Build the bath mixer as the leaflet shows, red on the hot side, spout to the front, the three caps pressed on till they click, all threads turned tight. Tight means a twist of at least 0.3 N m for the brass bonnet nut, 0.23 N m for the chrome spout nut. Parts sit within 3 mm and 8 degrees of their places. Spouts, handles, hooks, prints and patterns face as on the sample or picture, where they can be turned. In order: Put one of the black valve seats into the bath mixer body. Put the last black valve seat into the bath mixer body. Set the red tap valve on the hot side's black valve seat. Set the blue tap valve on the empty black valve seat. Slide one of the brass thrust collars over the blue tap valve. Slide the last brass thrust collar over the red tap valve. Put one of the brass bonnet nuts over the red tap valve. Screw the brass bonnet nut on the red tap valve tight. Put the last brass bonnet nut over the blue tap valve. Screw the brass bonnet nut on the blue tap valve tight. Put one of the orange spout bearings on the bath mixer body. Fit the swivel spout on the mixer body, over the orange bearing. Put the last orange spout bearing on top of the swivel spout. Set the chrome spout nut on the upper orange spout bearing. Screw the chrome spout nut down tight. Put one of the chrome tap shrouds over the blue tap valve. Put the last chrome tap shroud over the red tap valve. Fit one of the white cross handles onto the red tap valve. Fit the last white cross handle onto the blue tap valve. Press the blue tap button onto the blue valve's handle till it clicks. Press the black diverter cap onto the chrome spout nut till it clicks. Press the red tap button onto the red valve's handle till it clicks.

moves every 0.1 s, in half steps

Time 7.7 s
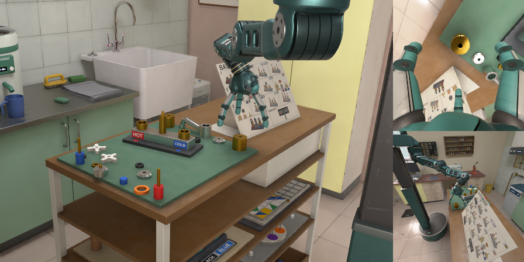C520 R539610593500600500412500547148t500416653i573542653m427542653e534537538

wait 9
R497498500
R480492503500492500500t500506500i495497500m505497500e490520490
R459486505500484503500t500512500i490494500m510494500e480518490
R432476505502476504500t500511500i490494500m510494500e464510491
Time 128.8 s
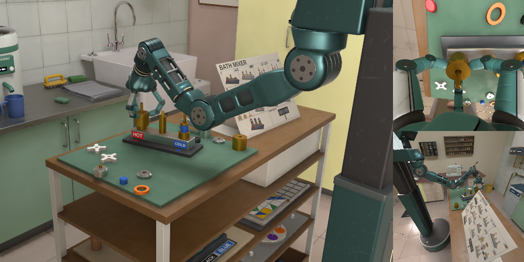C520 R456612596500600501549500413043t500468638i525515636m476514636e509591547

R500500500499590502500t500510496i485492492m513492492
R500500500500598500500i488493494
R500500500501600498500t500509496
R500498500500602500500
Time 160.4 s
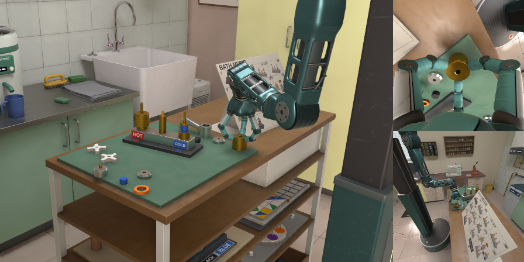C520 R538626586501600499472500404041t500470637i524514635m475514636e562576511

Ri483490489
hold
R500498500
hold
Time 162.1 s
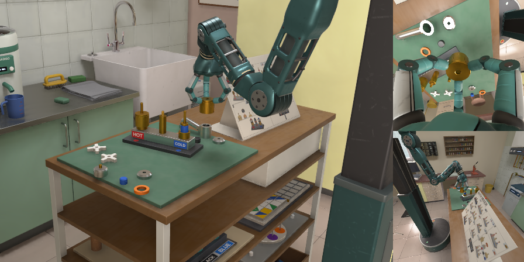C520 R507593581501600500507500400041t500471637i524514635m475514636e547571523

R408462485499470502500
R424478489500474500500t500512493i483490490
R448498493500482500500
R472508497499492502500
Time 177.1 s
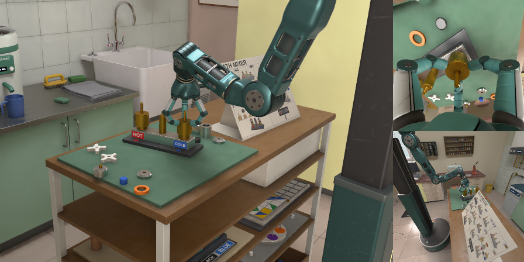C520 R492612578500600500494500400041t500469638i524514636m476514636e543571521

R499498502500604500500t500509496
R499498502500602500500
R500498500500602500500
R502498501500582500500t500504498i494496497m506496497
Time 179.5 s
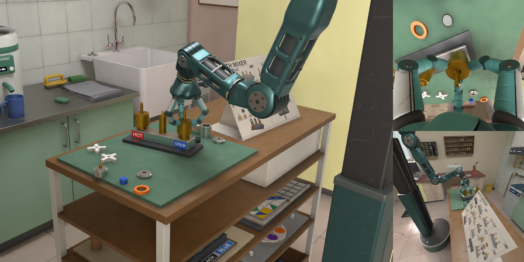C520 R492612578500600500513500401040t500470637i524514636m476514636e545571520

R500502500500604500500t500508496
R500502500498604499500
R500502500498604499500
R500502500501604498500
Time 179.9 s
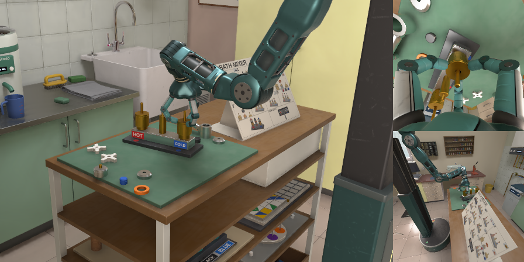C520 R492612579499600500442499419040t500470637i524514636m476514636e536567525

R502500501501582498500t500504498i493496497m507496497
R503500499500546500500t500500501i499500500m501500500
R503502499498494499500t500499500i501500500m499500500
R503502499498440499500t500498500i501501500m499501500
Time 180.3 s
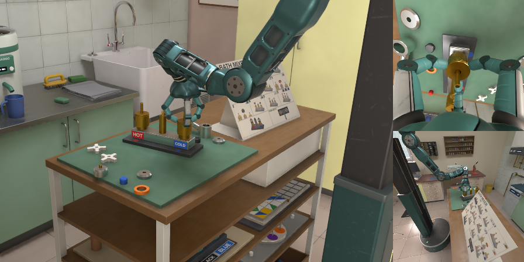C520 R492612579500600500427500431043t500469638i525515636m475515636e531564528

R503502499500404500500t500498500i502501500m498501500
R501500498500392500500t500497501i502501501m498501500
R500498500500390500500t500497501i503502502m498501501
R500498500501390503500t500498501m498501501
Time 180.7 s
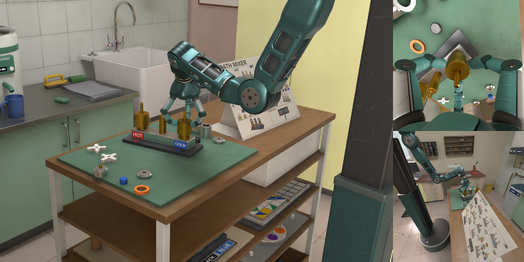C520 R492612578501600499495499400050t500465639i528516638m472516637e540569522

R500500500501392503500m498501502
R502500501502394501500t500501500
R499498502502418501500t500507498i496498498m504498499
hold
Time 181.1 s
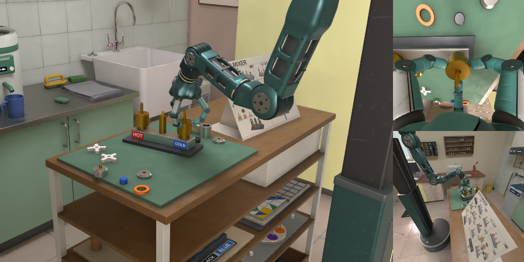C520 R492612578500600500557500418046t500469638i527516638m473516638e548572520

R497500501t500504498
Rt500497500i499499499m504498499
R500500500500526500500t500497500m501499499
R500500500500564500500t500502499i493496497m506497497
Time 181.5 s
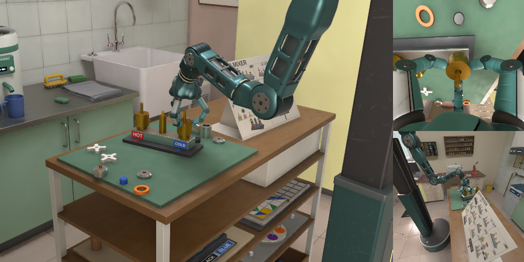C520 R492612578500600500546500411045t500467638i526515637m475514637e547572520

R500500500500592500500t500508497i489493494m511494494
R497500501500602500500t500511496i486492492m514492492
R499500504500604500500i488493493
R499498502500604500500m512493493
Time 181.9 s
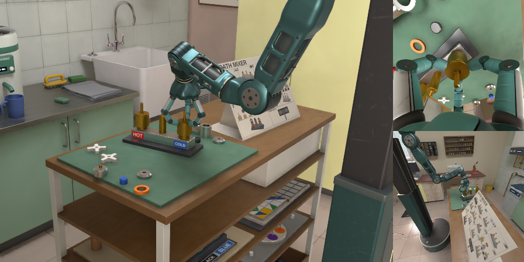C520 R492612578500600500475500403041t500469637i524514636m477513636e540570522

R499498502500604500500
R501500503500602500500
R502498501500582500500t500505498i494496497m506496497
R504498501500546500500t500499500i499500500m501500500
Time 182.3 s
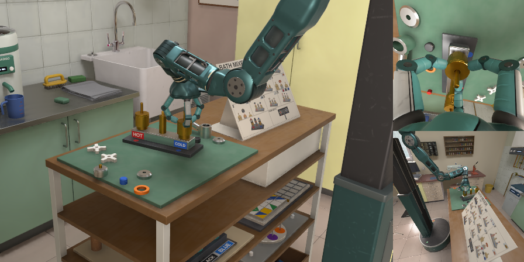C520 R492612579500600501422500437042t500468638i524514636m476514636e531564528

R504500499498494499500i501500500m499500500
R504500499498440499500t500498503i501501500m499500500
R504500499498404499500i501501499m499501499
R503500499500394500500
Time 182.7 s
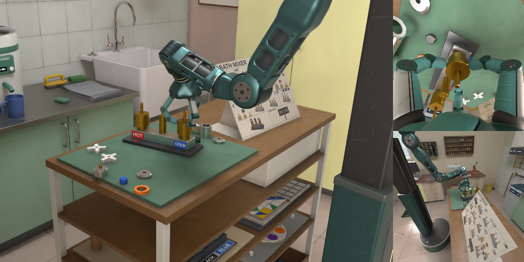C520 R492612579500600499457500410047t500466640i526515636m474515637e535567525

R501500498500392500500i501501500
R500500500499390502500t500501498
R500500500501390503500
R502500501501392503500t500501499
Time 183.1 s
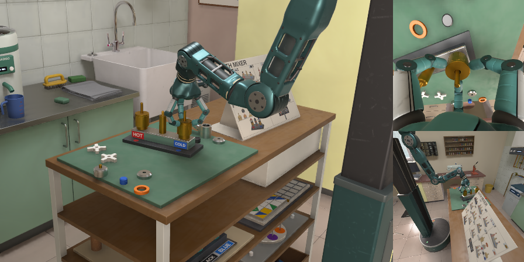C520 R492612578501600500533499406046t500467639i527515636m474515636e545571520

R499500502501418503500t500505498i496498501m504498501
Rt500505498
R497500501500494500500t500501498i499499500m499500500
Rt500502498i495497497m505497497
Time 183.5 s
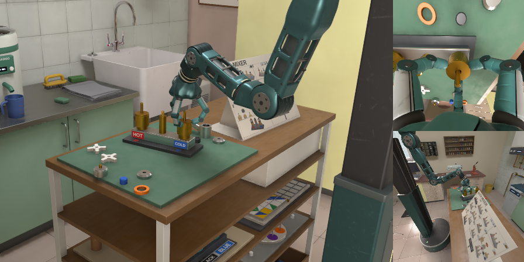C520 R492612579500600500556500417044t500469638i526515637m475515637e548572520

Rt500506496i490494494m510494494
Rt500509495i486492492m513492492
hold
R500500500500522500500
R500500500500562500500t500508497
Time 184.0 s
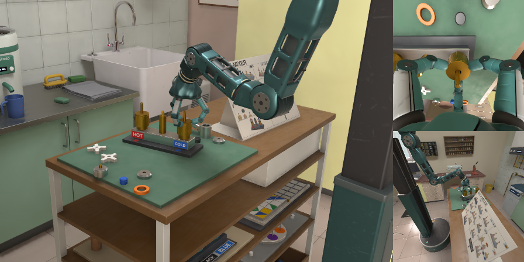C520 R492612579500600500551500414041t500470636i525514636m476514636e547572520

R498500499500592500500
R500500500500602500500
R500500500500602500500
R500500500501604498500
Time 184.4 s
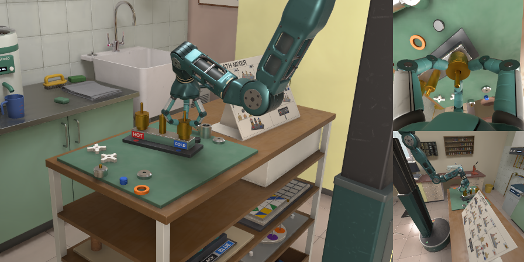C520 R492612579499600500484500401041t500470637i524514636m476514636e541570522

R500500500501604498500
R500500500500602500500
R502500501500582500500t500504499i494496497m506496497
R503500499500546500500t500500499i499500500m501500500
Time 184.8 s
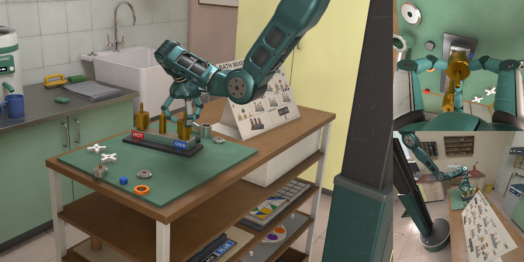C520 R492612579500600500425500434041t500470637i525514636m476514636e531564528

R503500499500494500500t500499500i501500500m499500500
R503500499498440499500t500498500i501501500m499501500
R503500499498404499500t500498500i502501500m499501500
R501500498500394500500t500497501i502501501m499501500
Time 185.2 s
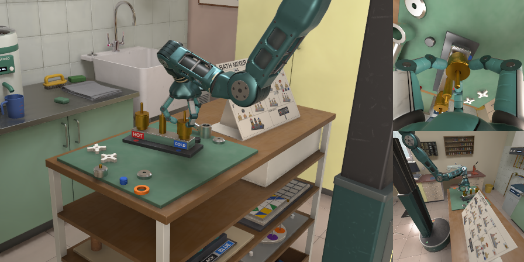C520 R492612579500600499449499414046t500468637i526515636m474515636e535567525

R500500500502392501500t500497502i503501502m498501501
R500500500501392503500m498501502
R502500501499392502500t500500501
R502500501500394500500m499501501
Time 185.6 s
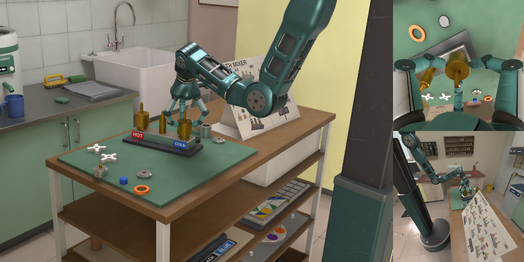C520 R492612578500600499524499403051t500465639i529517638m472516638e545571520

R499498502502418501500t500507498i496498499m504498499
R499498502502460501500i496498498
R497500501
R498502499499504502500t500497500m504498499
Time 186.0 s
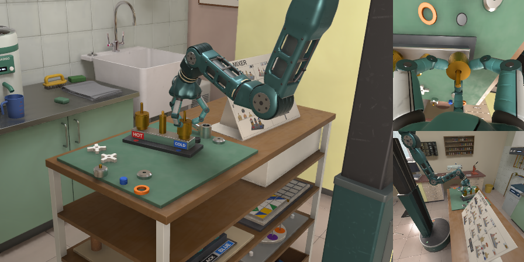C520 R492612579500600500558500418043t500470638i526515637m474515637e548572520

R500500500499528502500t500499500i496498498m504498498
R501500498500564500500t500503498i491495495m508495495
R498500499501592498500t500509496i487492493m513493492
R497500501500602500500t500510496i487493493m513492492
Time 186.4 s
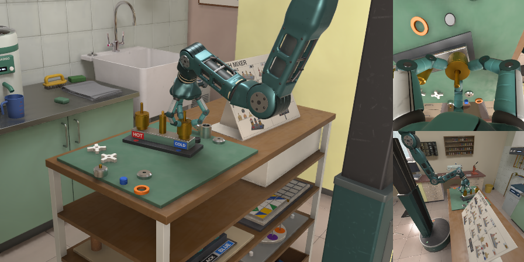C520 R492612578500600500522500402041t500469637i524514636m476514636e545571520

R499500502500604500500
R499500502500604500500
R499500502500604500500
R500500500498604499500
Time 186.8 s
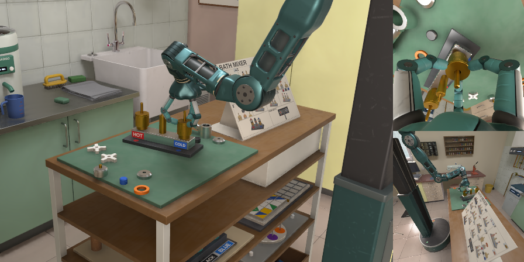C520 R492612579499600500450500414041t500469637i524514636m476514636e536567525

R502498501498582499500t500504498i494496497m507496497
R502500501500546500500t500501500i499500500m501500500
R503500499500494500500t500499500i501500500m499500500
R503500499500440500500t500498500i501501500m499501500
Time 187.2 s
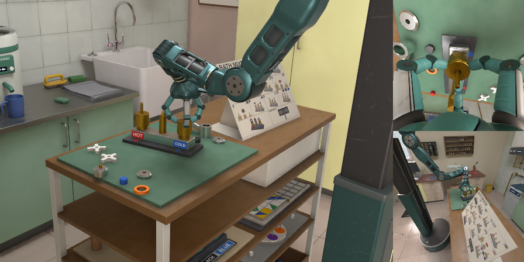C520 R492612579500600500423500436043t500469637i525515636m475514637e531564528

R503500499498404499500t500498500i502501499m499501499
R503500499500392500500t500497502i502501501m498501500
R502500501500392500500t500497502i503501502m498501500
R500500500502392501500
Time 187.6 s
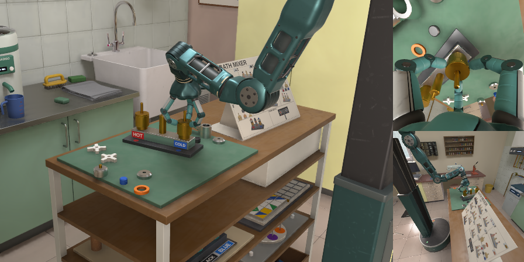C520 R492612578501600499485499401049t500465639i527516637m473516636e540570522

R500500500501392503500
R500500500501394503500t500501500m498501502
R499498502502418501500t500508497i496498499m504497500
Rt500507497
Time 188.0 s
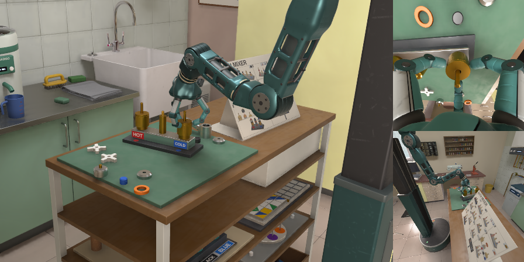C520 R492612578500600500554500416049t500467639i528516638m472516638e548572520

R499500502500494500500m504498499
Rt500497500i499499499
Rt500501500i494496497m506497497
Rt500506498i489494494m511494494
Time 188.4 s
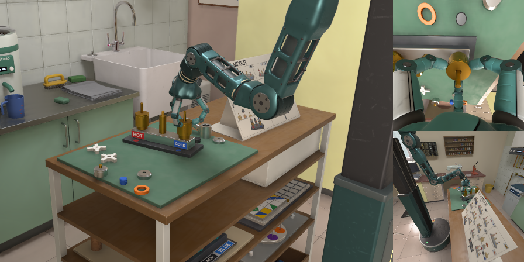C520 R492612579500600500556500417044t500468637i526515637m475514637e548572520

Rt500510496i485492492m514492492
R498500499500522500500
R498500499500562500500
R498500499500592500500
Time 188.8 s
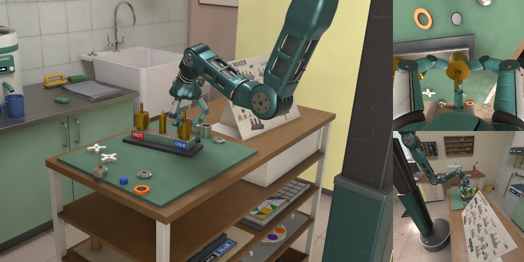C520 R492612579500600500539500408041t500470637i525514636m476514636e547572520

R498500499500602500500
R500500500498604499500
R500500500498604499500
R500500500500602500500
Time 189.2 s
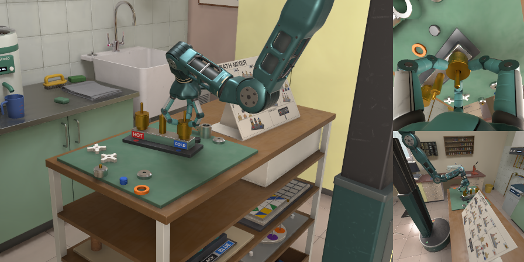C520 R492612579500600500466500406041t500470637i524514636m476514636e538568523

R500500500500602500500
R500500500500582500500t500504498i493496496m507496496
R503500499499546497500t500501500i499500500m501500500
R503500499498494499500t500499500i501500500m499500500
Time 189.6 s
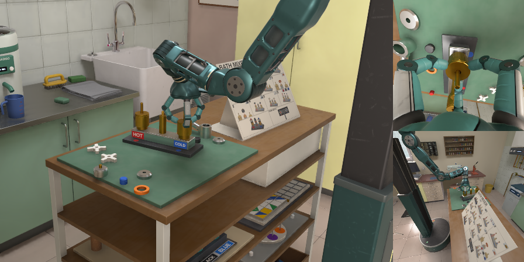C520 R492612579500600500421500438042t500470637i525514636m475514637e531564529

R503500499498440499500t500498500i501501500m499501500
R501500498500406500500t500498500i502501500m499501500
R501500498500394500500t500497502i502501500m498501500
R501500498500392500500i503502502m497502501
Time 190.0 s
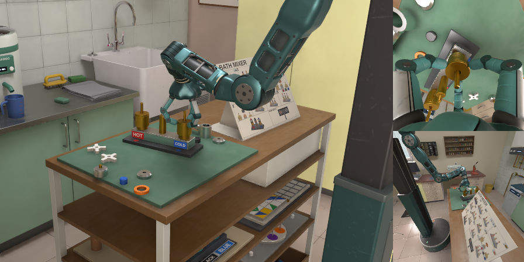C520 R492612578501600499466500406047t500467638i527516637m473515637e538568524

R502500501501392503500t500498501m498501500
R499500502501392503500m498501501
R500500500500392500500t500501500
R499498502502418501500t500507498i496498498m504497499
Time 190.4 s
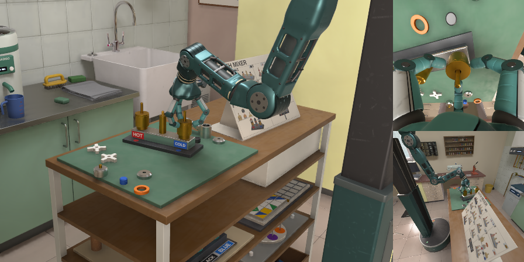C520 R492612578501600499542499409051t500465639i529517639m471517638e547572520

R499500502502460501500
R499500502500492500500t500504498
Rt500497500i501501500m504498499
R501500498500526500500t500501498i496498497m506497497
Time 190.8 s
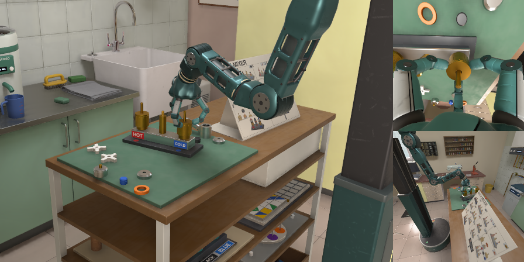C520 R492612579500600500557500418045t500469637i527516637m474515637e548572520

R501500498500564500500t500506497i491495495m510494495
R500500500500592500500t500510495i487492492m514492492
R499500502500602500500i489494494m512493493
R499500502500604500500
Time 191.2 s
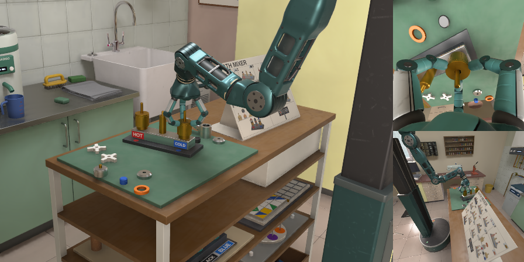C520 R492612578500600500504500400041t500469637i525514635m477513636e543571521

R501500503500604500500i490494495
R502500501500604500500
R502498501500604500500
R503498499500582500500t500505498i495497498m506496497
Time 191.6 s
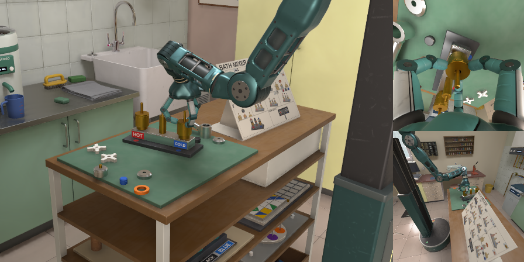C520 R492612579500600500434500425041t500469637i525514635m477513636e533565527

R504500499500546500500t500500499i499500500m501500500
R505500498500494500500t500499500i501500500m499500500
R503500497500440500500t500498500i501501500m499501500
R503500497500404500500t500498501i502501501m499501500
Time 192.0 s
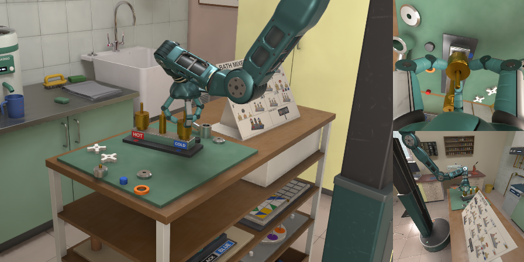C520 R492612579500600500433500426045t500468637i526515636m474515636e533565527

R503500499500390500500t500497502i502501503m499501500
R502500501500390500500t500497503i502501503m499501499
R500500500502390501500t500499501i501501501
R500500500501390503500
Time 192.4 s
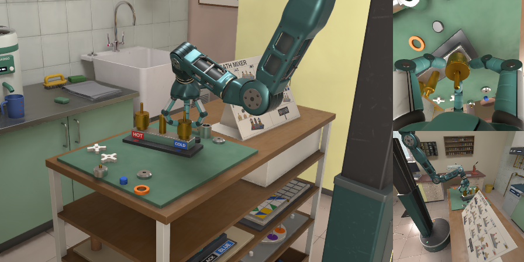C520 R492612578501600499494499400049t500465639i528516638m473516636e543571521

R499498502501390503500m498501502
R499498502501416503500t500507498i496498499m503498501
R497498501
R497500501500494500500t500502499i497498499
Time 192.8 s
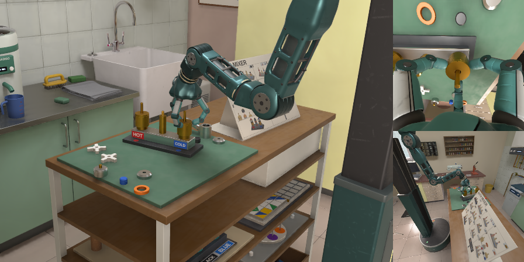C520 R492612579500600500557500418044t500469638i526515638m474515637e548572520

Rt500498500m501500500
Rt500502498i493496496m505497497
Rt500507496i489493493m510494494
Rt500510495i485491491m514492492
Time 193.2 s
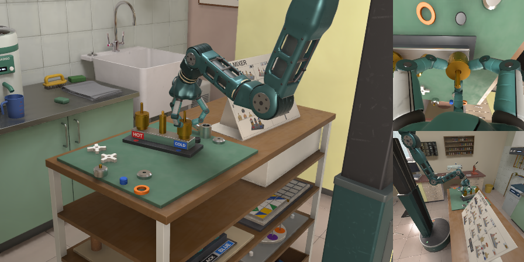C520 R492612578500600500556500417042t500469637i525514636m476514636e548572520

R499498502500522500500t500509496i486492492m512493493
R498498499500562500500
R498500499500592500500
R498500499500602500500
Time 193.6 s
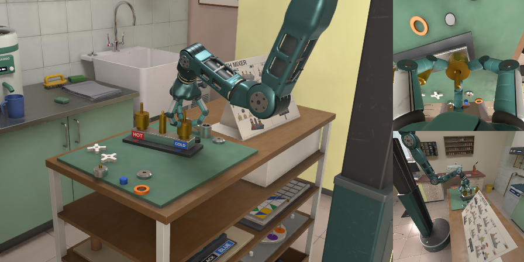C520 R492612579500600499522499403041t500470636i524514636m476514636e545571520

R500498500501604498500
R500498500501604498500
R500500500501604498500
R500500500500604500500
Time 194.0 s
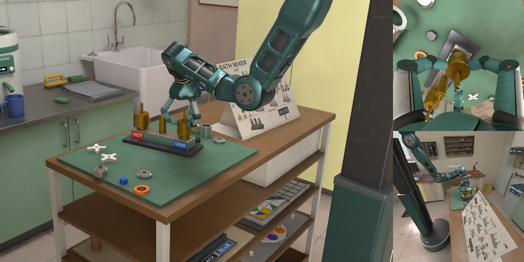C520 R492612579500600500450500414041t500470637i524514636m476514636e536567525

R500498500500582500500t500504499i493496497m507496497
R503498499500546500500t500501500i499500500m501500500
R503500499498494499500t500499500i501500500m499500500
R503500499498440499500t500498500i501501500m499501500
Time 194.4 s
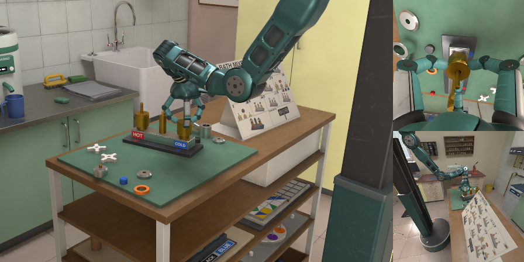C520 R492612579500600500424500435043t500469637i525515637m475515637e531564528

R503500499500406500500t500497500i502501500m499501500
R501500498500394500500t500497501i502501500m498501500
R500500500500392500500i503502501m497502501
R502500501502392501500i502501502m497502502
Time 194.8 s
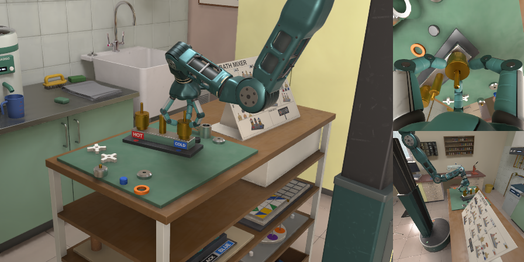C520 R492612578501600499485499401049t500466638i528516637m473516637e540570522

R502500501501392503500t500500501i502501502
R500500500499394502500
R499498502502418501500t500507498i496498498m504497498
R499500502502460501500
